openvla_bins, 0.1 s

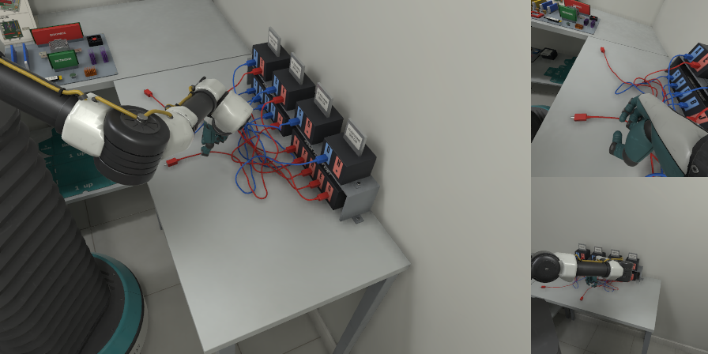R -166 -75 1082, -36 71 60, -10 -67 74, 9, tips 18 30 107, 18 64 108, 7 44 74, -10 40 66, -21 39 60. Base. Camera 825, 6 -66 -75

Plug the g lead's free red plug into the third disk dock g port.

119 127 132 133 116 123 24 128 128 128 128 128 128 128 128 128 128 128 128 128 128 128 128 128 128
